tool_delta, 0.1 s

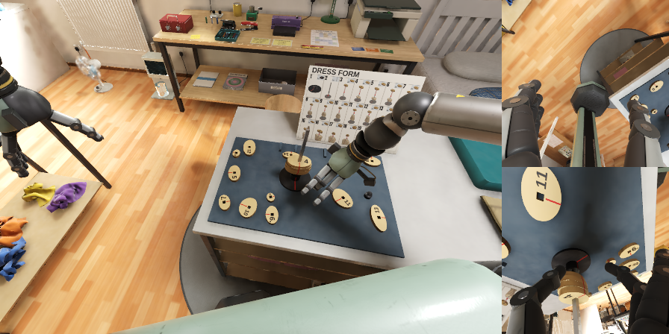R 223 566 391, -36 93 8, -59 -16 -79, 60, tips 0 -40 145, 23 100 132, 0 38 146, -23 99 132. L -427 349 324, -1 100 1, 82 0 57, 126, tips 0 76 145, 23 -74 147, 0 -74 147, -23 -74 147. Base. Camera 682, 0 79 62, 100 0 0

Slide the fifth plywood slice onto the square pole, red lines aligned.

R474537522511509533501t500500500i500502498m500500500r500502498 L502500501500500500500 B500500500
